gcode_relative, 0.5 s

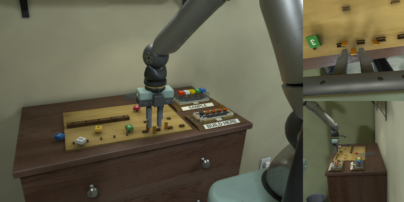R 397 238 45, 0 0 -100, -8 -100 0, 22. Base. Camera -296 517 433, 86 -33 -38, -35 -94 2

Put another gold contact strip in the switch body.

G91 G1 X0.4 Y0.2 Z-5.2 A0.0 B0.0 C0.1 S9.0
